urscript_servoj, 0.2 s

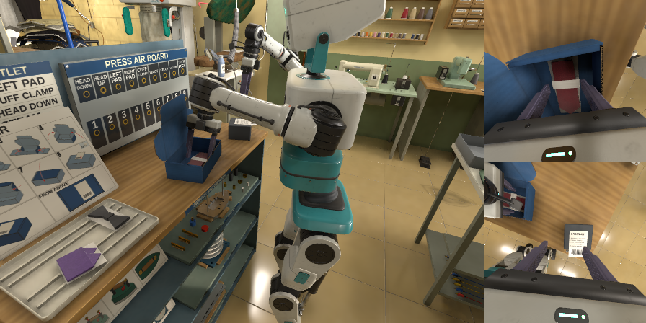R joints 119 71 -81 125 -67 109 -122, 333 -300 222, 14 0 -99, 0 -100 0, 90. L joints 102 -7 -109 75 -83 85 -15, 469 -42 23, 14 21 -97, -99 10 -12, 79. Torso joints 396. Base. Camera 142 832 525, 14 -86 -49, -98 -18 3
servoj([2.0726, 1.2475, -1.4067, 2.1871, -1.1674, 1.9099, -2.1253]) # right
rq_move(76) # right
servoj([1.7827, -0.1254, -1.8952, 1.3006, -1.4500, 1.4782, -0.2702]) # left
rq_move(97) # left
set_torso([0.396])
set_base([0.000, 0.000, 0.0000])

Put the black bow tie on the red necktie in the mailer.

servoj([2.0733, 1.2479, -1.4062, 2.1882, -1.1665, 1.9102, -2.1244]) # right
servoj([1.8206, -0.1166, -1.8660, 1.3078, -1.4246, 1.5120, -0.2781]) # left
set_base([0.000, 0.000, -0.0003])
